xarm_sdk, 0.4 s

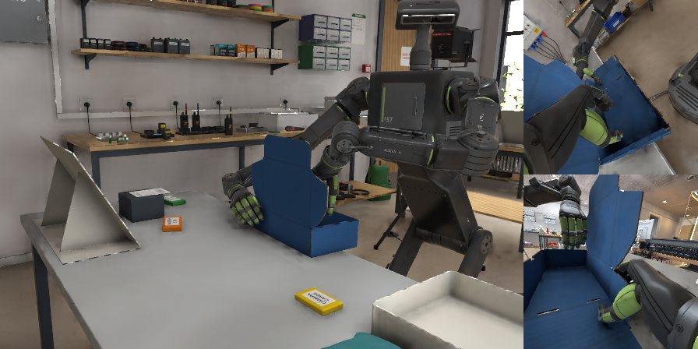R 549 -129 808, -14 73 -67, 64 58 51, 54, tips 17 15 121, 21 84 125, 4 84 125, -12 85 122, -28 87 109. L 492 67 886, -1 3 -100, 7 100 3, 48, tips 15 -16 125, 21 -78 126, 4 -78 125, -13 -78 121, -29 -79 110. Base. Camera 1286 893 1202, -57 -80 -20, -81 58 1
right.set_servo_cartesian([548.6, -129.1, 808.2, 142.6, -33.1, 155.0])
right.set_gripper_position(481)
right.move_thumb(17.4, 14.8, 121.1)
right.move_index(21.1, 83.8, 124.8)
right.move_middle(3.8, 84.5, 125.4)
right.move_ring(-12.5, 85.1, 121.8)
right.move_little(-27.6, 87.1, 109.2)
left.set_servo_cartesian([492.2, 66.8, 886.0, 178.4, -0.4, 176.0])
left.set_gripper_position(421)
left.move_thumb(14.9, -15.7, 124.6)
left.move_index(20.9, -78.2, 125.7)
left.move_middle(4.2, -78.3, 125.3)
left.move_ring(-12.5, -78.3, 121.3)
left.move_little(-28.6, -79.3, 109.9)
base.move(0.0, 0.0, 0.0)

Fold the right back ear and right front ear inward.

right.set_servo_cartesian([546.8, -129.5, 793.6, 142.3, -32.1, 155.3])
right.set_gripper_position(583)
right.move_thumb(-5.6, 2.0, 118.0)
right.move_index(21.1, 81.9, 125.8)
right.move_middle(3.8, 84.7, 125.4)
right.move_ring(-12.5, 85.3, 121.8)
right.move_little(-27.6, 87.3, 109.1)
left.set_servo_cartesian([503.3, 48.8, 818.9, 178.3, -0.3, 176.1])
left.set_gripper_position(442)
left.move_thumb(15.0, -14.8, 124.3)
left.move_index(20.8, -79.1, 125.8)
left.move_middle(4.2, -78.9, 125.1)
left.move_ring(-12.5, -79.1, 121.2)
left.move_little(-28.1, -81.3, 108.9)
base.move(0.0, 0.1, 0.0)
